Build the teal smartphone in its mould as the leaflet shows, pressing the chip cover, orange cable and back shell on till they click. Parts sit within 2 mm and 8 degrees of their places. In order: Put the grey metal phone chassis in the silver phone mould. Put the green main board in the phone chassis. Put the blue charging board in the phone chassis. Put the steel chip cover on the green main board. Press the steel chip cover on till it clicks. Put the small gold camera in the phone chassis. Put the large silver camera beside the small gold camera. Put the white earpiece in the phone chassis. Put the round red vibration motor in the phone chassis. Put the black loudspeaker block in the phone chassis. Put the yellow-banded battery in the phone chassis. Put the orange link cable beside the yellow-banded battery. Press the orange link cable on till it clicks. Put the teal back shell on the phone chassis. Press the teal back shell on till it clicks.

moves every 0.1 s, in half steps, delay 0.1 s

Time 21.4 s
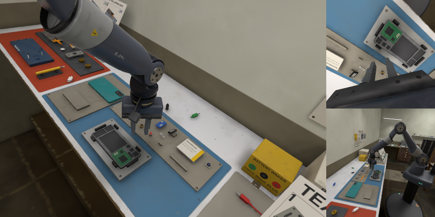C541 R498622359499600501400499502029e455507313

R560500565499576498500
R558504562499572498500
R551506556502564499500
R543508545502552499500
R531510534502542499500
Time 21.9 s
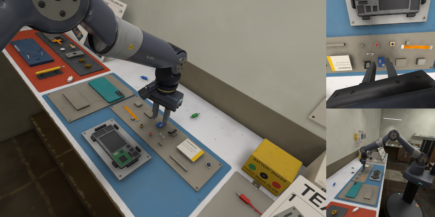C541 R513623375500600500420500560029e462523322

R520512523502528499500
R509510511502516499500
R502506503500508500500
hold
hold
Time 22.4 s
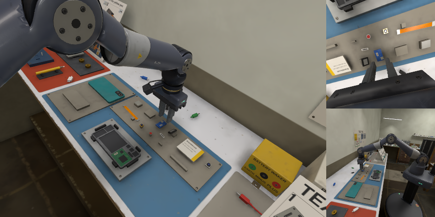C541 R516625378500600500430500571029e464528324

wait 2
R499506498
R499516498
R499518498
R499514498
R500512500
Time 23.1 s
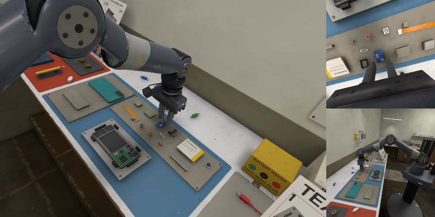C541 R516629378500600500430500571029e465530324

R499510498
R499506498
hold
hold
R499498498499498498489
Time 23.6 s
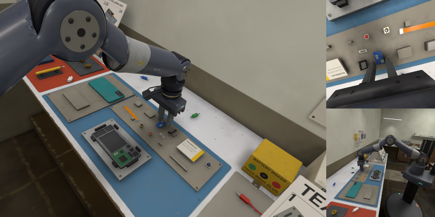C541 R516631378500600500430500571029e465531325

hold
R497498500502500499500
hold
hold
R499498498500500500495
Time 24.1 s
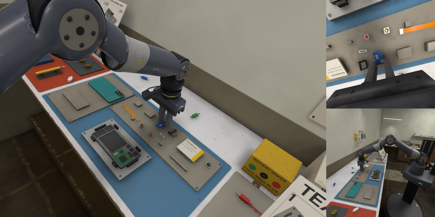C541 R516631378500600500430500571021e465531325

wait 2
R499490498
R499482498
R493474498
R484470495
R465472487503500500500
R445476482504500499500
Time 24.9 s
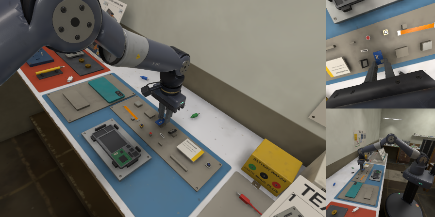C541 R515626378501600500430500571021e463527324

R428480475504500499500
R415486472504500499500
R410490469507500499500
R409494467507500499500
R409498467504500499500
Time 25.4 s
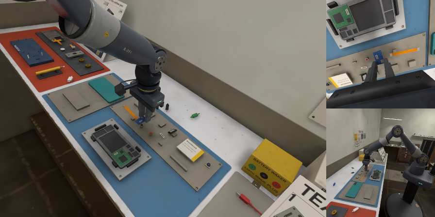C541 R493622370502600506430497571021e450506317

R410502471504500499500
R415506472506502501500
R424508473506500501500
R437512478504500499500
R452516484
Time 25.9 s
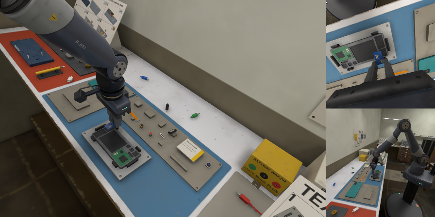C541 R471623363503599511430494571021e440497314

R473518491503500500500
R488516494
R498508497
R499502498
R500500500
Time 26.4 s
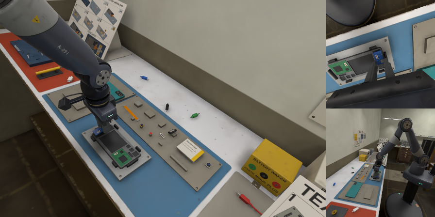C541 R466627361503599513430493571021e439498315

hold
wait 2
R499506498
R499514498
R500512500
R500504500
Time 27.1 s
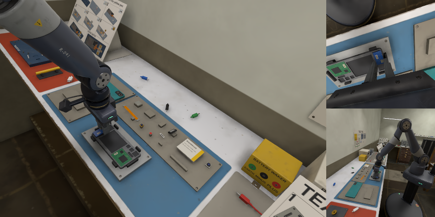C541 R466629361503599513430493571021e440499317

R499500496
R498500491
hold
hold
R498502497
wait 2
